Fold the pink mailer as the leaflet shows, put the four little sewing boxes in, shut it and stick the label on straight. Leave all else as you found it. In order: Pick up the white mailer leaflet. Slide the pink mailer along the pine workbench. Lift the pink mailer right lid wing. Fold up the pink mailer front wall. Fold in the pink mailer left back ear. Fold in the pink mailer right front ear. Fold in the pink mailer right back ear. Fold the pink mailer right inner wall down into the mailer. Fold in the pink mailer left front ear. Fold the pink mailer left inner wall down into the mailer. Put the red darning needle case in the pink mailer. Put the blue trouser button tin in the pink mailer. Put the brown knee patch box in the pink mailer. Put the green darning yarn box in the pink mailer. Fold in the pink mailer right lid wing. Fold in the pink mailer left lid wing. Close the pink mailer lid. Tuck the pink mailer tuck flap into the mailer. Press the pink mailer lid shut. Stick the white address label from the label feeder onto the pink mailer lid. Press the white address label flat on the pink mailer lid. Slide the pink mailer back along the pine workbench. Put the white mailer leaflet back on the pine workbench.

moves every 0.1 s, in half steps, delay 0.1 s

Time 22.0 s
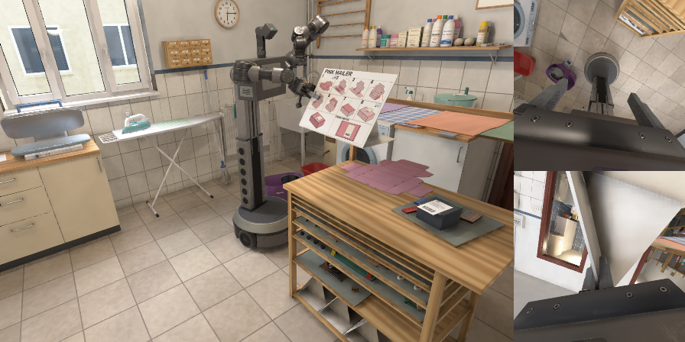C523 R575560612539516409576550542003e481533666 L574562794500600500436500423110e616477842

R528398523
R547420540
R569446557
R583474569496498498500
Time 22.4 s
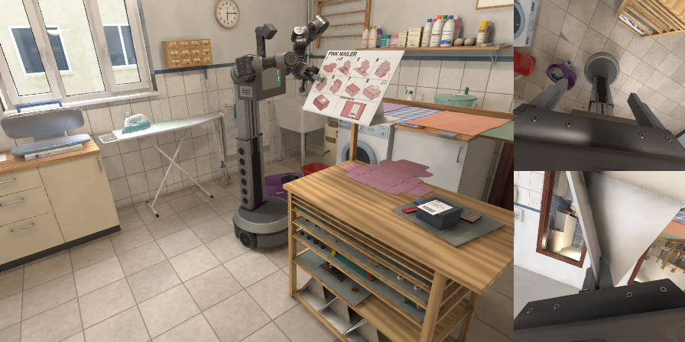C523 R583544619540515410575551542003e491528669 L574562794500600500436500423110e616477842

R586490574496496498500
R584500574e591502532
R581498573e589500540
R579496574498498497500e589502544
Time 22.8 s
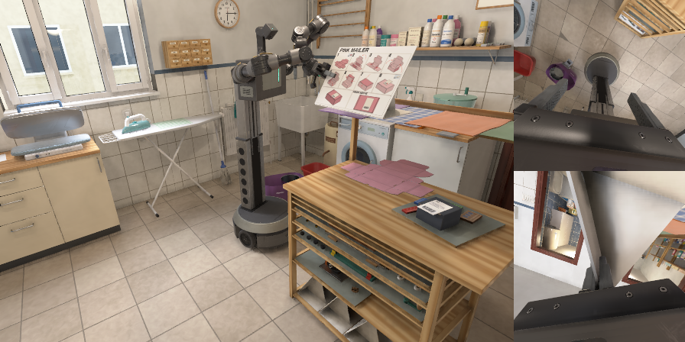C523 R603543635541515410575551543003e511528675 L574562794500600500436500423110e616477842

R579498574498496497500
R584498574
R583498572
R584498574497498499500
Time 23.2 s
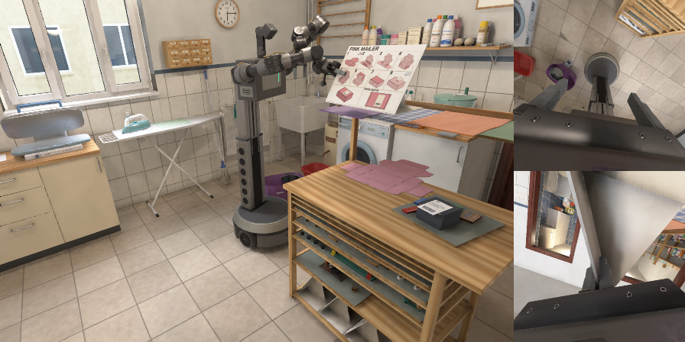C523 R618543647542515410575550544003e529529686 L574562794500600500436500423110e616477842

R581498573496496498500
R579498574496496498500
R578498572
R580498571
